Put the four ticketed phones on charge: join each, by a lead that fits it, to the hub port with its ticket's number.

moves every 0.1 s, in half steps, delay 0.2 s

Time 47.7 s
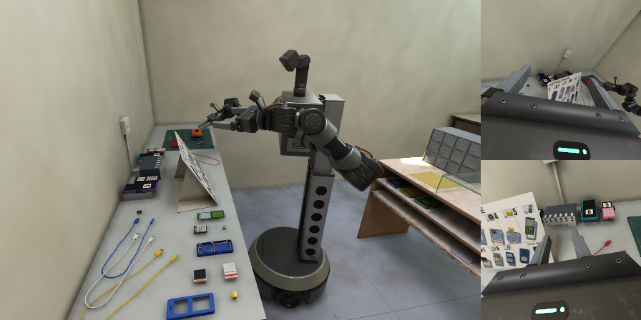C524 R438615619418542463460503592040e515622693 L487554458414511551548480585110e597587424

R463564530504538490500
R464564529503538489500
R464562529503538489500
R465562530502538490500
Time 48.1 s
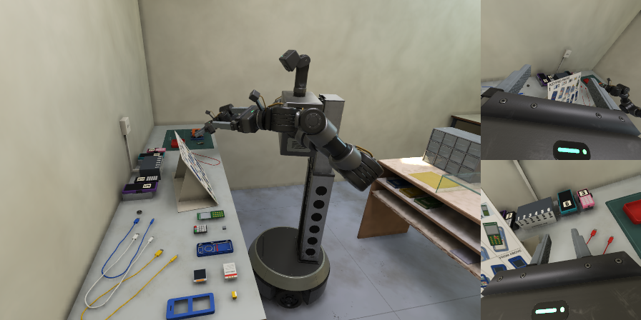C524 R430629626414550487487503599040e514627687 L487554458414511551548480585110e597587424

R465560530502536490500
R467558529502536490500
R468556528500538492500
R470554526500538492500
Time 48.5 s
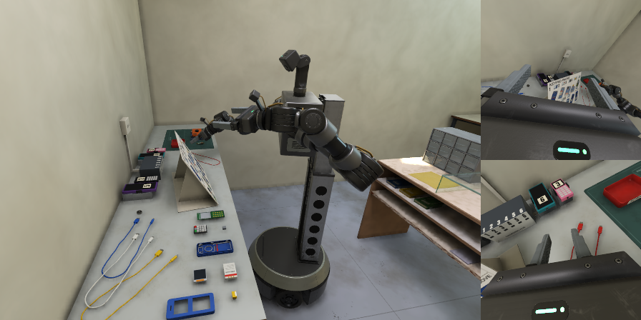C524 R422643633418556511515502599040e512629681 L487554458414511551548480585110e597587424

R471554528500538492500
R474552525499538493500
R476552524496538493500
R481536518496526496500
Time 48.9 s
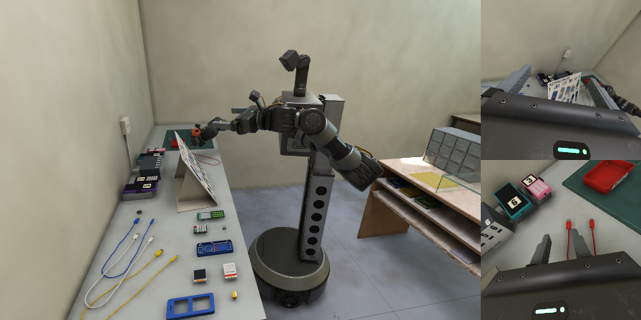C524 R416654639428561533542500591040e507626674 L487554458414511551548480585110e597587424

R493514507499512499500
hold
hold
R499502504500498500488
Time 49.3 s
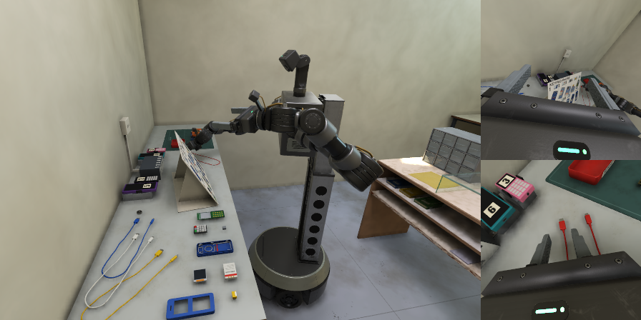C524 R413661641436564543556500583040e503625668 L487554458414511551548480585110e597587424

R483514514
R467526526499496499500
R458530532499496499500
R461532529499496499500
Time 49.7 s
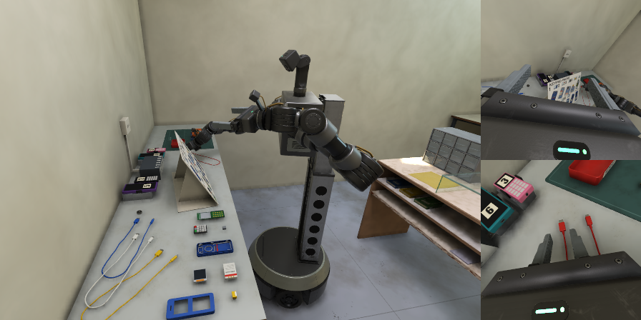C524 R410663643436564543555500583028e503624668 L487554458414511551548480585110e597587424

R473532521
R486530511
R494520503500498500500
hold
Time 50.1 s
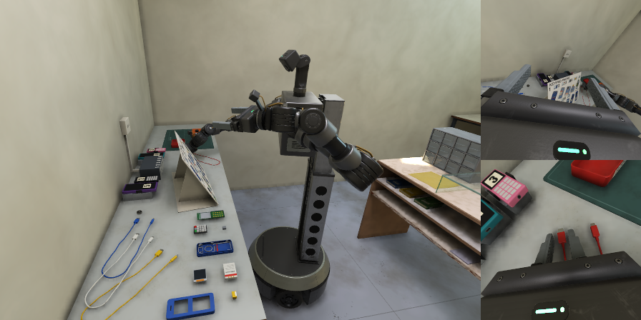C524 R403670649436565541554500584028e500619668 L487554458414511551548480585110e597587424

R501500501
hold
hold
hold
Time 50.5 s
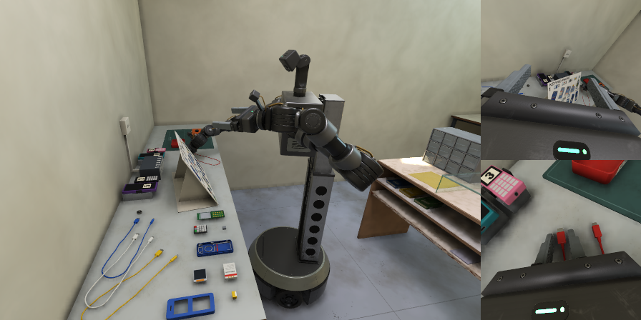C524 R403671649435565540553500585028e500619668 L487554458414511551548480585110e597587424

R500502500
R500506500
R500508497
R500508497
R500508500500500503500
R500500500500500500500
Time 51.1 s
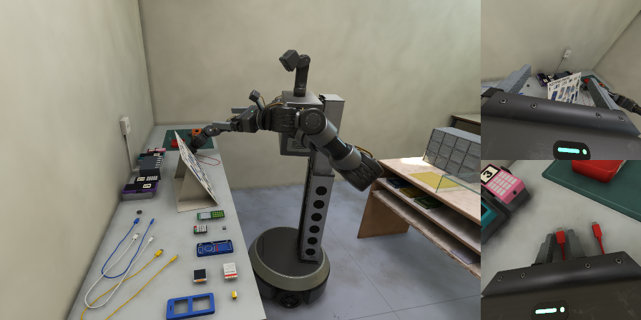C524 R403672649435565540553500585028e500619668 L487554458414511551548480585110e597587424

hold
hold
hold
hold
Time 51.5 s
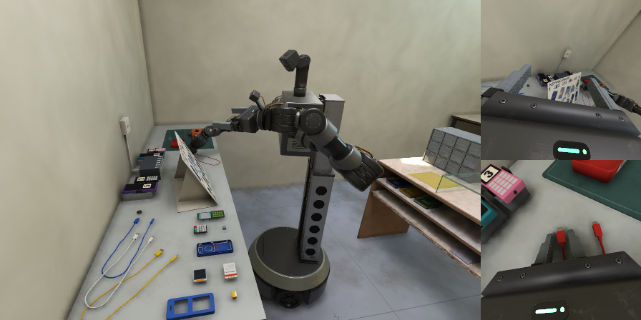C524 R403672649435564541553500585028e500619667 L487554458414511551548480585110e597587424

hold
R500500500500500500472
hold
hold
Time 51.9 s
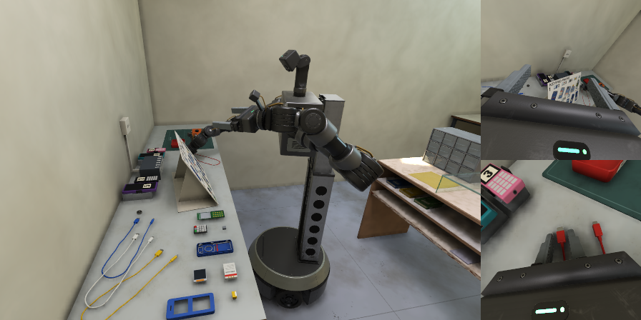C524 R403672649435565541553500585028e500619667 L487554458414511551548480585110e597587424

hold
hold
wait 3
R495470489497494500500
R488442470493486498500
